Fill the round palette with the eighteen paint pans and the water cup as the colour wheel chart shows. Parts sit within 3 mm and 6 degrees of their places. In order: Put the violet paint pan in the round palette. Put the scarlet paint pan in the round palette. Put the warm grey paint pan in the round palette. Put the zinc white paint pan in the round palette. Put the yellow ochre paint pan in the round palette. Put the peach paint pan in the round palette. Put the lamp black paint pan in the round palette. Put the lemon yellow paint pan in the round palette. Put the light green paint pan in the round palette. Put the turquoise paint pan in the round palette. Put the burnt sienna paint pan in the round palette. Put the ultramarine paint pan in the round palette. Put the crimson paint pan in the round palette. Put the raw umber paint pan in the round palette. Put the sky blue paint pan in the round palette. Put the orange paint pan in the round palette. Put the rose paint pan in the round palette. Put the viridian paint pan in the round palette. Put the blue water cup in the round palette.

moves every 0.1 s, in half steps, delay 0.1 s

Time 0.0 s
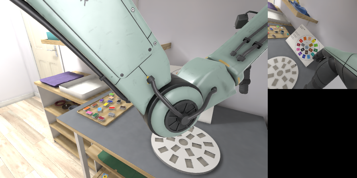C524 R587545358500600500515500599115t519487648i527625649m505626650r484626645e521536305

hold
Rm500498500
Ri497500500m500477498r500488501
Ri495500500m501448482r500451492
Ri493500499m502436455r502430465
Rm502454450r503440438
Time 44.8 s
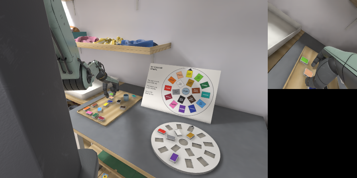C524 R463616474500600500566500575027t519525649i520588650m508553589r487549579e454544364

hold
R502500501
hold
R500500500
hold
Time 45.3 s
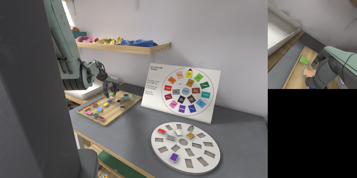C524 R463616474500600500566500575027t519525649i520588650m508553589r487549579e454543364

Rt500503500i500497500
R498502501t500506500i500494500
R498504499
Rt500505500i501494500
R500504500t500505500i501494500
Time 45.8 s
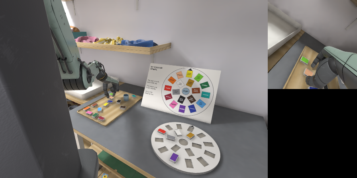C524 R463616474500600500566500575019t520529649i520583650m508553589r487549579e454543364

R500514500t500505500i501494500
R500524500t500505500i500494500
R500518500t500505500i500494500
R500506500t500502500i500497500
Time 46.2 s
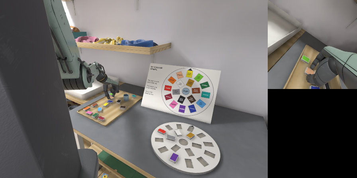C524 R463619474500600500566500575011t520535649i521576650m508553589r487549579e454543365

Rt500504499i501496499
Rt500508497i501493497m500500496r500500497
R500502500i501492497
Rt501510498i501491498m500500496r500500496
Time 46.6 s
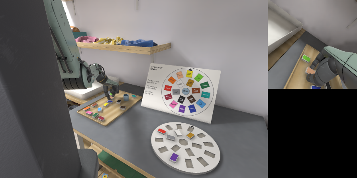C524 R463620474500600500566500575009t519536649i521575650m508553587r487549578e454543365

Rm500500496r500500497
R500498500t501509498m500500496r500500497
R500486500m500500496r500500497
R502472499m500500496r500501497
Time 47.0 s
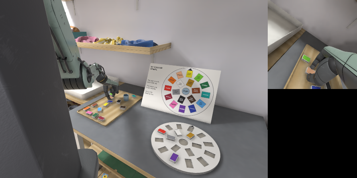C524 R463620474500600500566500575008t519536649i521575651m508553582r487549574e454543365

R507466494499502498500
R517470487499504498500m500500497r500501497
R536474472500510500500m500501497r500501497
R558476455500516500500
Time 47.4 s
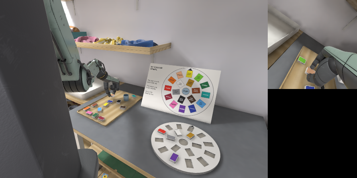C524 R465613472500600500568500573009t519536649i521575651m508553578r487550570e454545362

R578482442498522501500m500501498r500501498
R591486432498526501500
R596492427500526500500
R598498426500526500500
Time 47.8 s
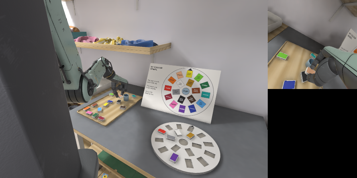C524 R483609459500600500579500561009t519536649i521575651m508554576r487551568e458549352

R598500426498528499500
R596502427498528499500
R596502427499528498500
R598500426499528498500
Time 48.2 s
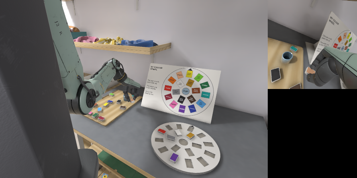C524 R504609442499600500590500544009t519536649i521575651m508554576r487551568e462552341

R598500426498528499500
R598500426498528499500
R598504426499528498500
R599508428499526498500
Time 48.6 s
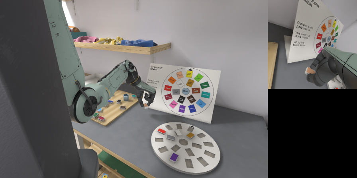C524 R525609426499600500597501524009t519536649i521575651m508554576r487551568e465554335

R598514426498526499500
R598516426498528499500
R596518427499528498500
R593520429499526498500
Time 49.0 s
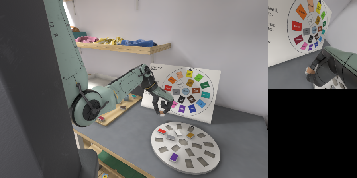C524 R546611409499600500600501504009t519536649i521575651m508554576r487551568e469554332

R582520436499524496500
R569516448499520496500
R546512465499514498500
R526508483
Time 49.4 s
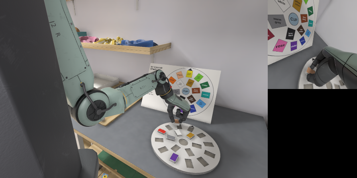C524 R563615396499600500599501488009t519536649i521575651m508554576r487551568e473553332

R511504493
hold
R500500500498502499500
hold
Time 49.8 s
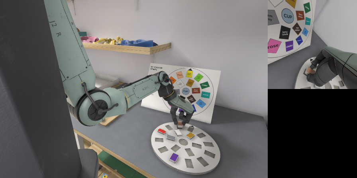C524 R565616395500600500599500486009t519536649i521575651m508554576r487551567e475553333

hold
R498508501500504500500t501506499i501493498
R498514501500508500500t500502500i500498500
R498512501500506500500t500499500i500501500
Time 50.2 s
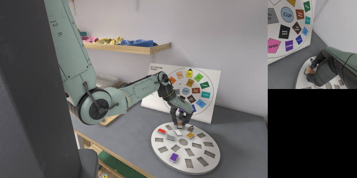C524 R564617395500600499599500484010t519536649i521575651m508554576r487551568e475553333

R501508502
Rt500499500i500501500
R499498498i500501500
R499486498t500497500i499503500
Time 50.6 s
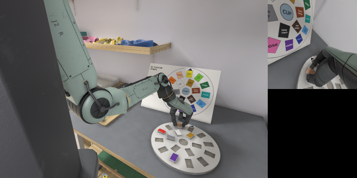C524 R565619395500600500598500482012t519534649i521576651m508554576r487551568e476553334

R498472501t500494499i499507499m500498503r500499503
R491468506t500495499m500499505r500499506
R481472513t501498500i500504500m500499509r500499508
R460478529i500501500m500499509r500499507
